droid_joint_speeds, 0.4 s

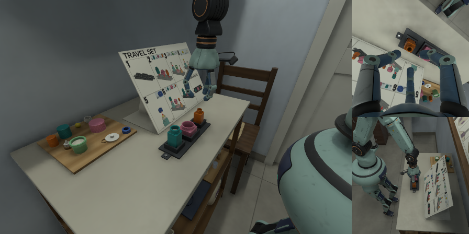R joints 6 24 123 1 27 -109, 399 -39 935, 1 0 -100, -21 98 0, 46, tips 0 -31 147, 26 16 146, -27 15 147. Torso joints 317. Base. Camera 88 387 1144, 62 -60 -50, -70 -72 1

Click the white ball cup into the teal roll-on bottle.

[-0.01, -0.01, 0.01, -0.01, -0.01, 0.02, 0.68, 0.000, 0.000, 0.000, 0.000, 0.000, 0.000, 0.000, 0.000, 0.000, 0.000, -0.010, 0.051, 0.000]
